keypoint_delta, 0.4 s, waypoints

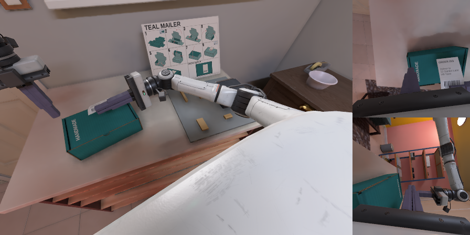R -253 320 290, -83 5 -55, -19 -96 19, 0. L -408 331 282, 8 99 -12, 83 0 56, 0. Base. Head -31 52. Camera 1333, 0 78 62, 100 0 0

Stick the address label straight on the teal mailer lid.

R500529497503503498501494500 L507501505
